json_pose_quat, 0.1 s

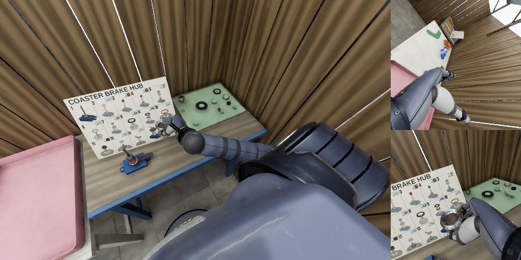R 485 -155 1014, 59 48 -65, 64 -77 1, 21, tips 15 21 124, 14 69 125, 7 45 63, -10 43 56, -22 42 51. L 477 443 1339, 100 1 7, -2 -92 40, 96, tips 15 12 123, 21 -106 124, 4 -106 125, -13 -107 122, -28 -104 102. Base. Head -36 55. Camera 109 -43 1518, 47 -34 -82, -59 -80 0
{"right": {"position": [0.485, -0.155, 1.014], "rotation": [0.139, -0.853, -0.309, -0.397], "gripper": 0.021, "thumb": [0.015, 0.021, 0.124], "index": [0.014, 0.069, 0.125], "middle": [0.007, 0.045, 0.063], "ring": [-0.010, 0.043, 0.056], "little": [-0.022, 0.042, 0.051]}, "left": {"position": [0.477, 0.443, 1.339], "rotation": [0.146, 0.667, 0.142, 0.716], "gripper": 0.096, "thumb": [0.015, 0.012, 0.123], "index": [0.021, -0.106, 0.124], "middle": [0.004, -0.106, 0.125], "ring": [-0.013, -0.107, 0.122], "little": [-0.028, -0.104, 0.102]}, "base": [0.000, 0.000, 0.000], "head": [-0.636, 0.953]}

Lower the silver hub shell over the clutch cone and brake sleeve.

{"right": {"position": [0.480, -0.102, 1.028], "rotation": [0.161, -0.834, -0.357, -0.389], "gripper": 0.005, "thumb": [0.018, 0.050, 0.116], "index": [0.020, 0.041, 0.115], "ring": [-0.011, 0.043, 0.055]}, "left": {"position": [0.476, 0.444, 1.339]}, "head": [-0.634, 0.954]}
